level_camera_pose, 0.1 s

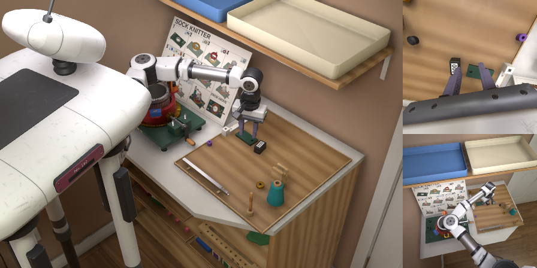R 141 1095 1255, -1 100 -1, -93 0 37, 36. Base. Camera 1179, -1 66 75, 100 2 0
R535774564499600499407500537036 B500500500

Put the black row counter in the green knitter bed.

R544777562500600500415500552036
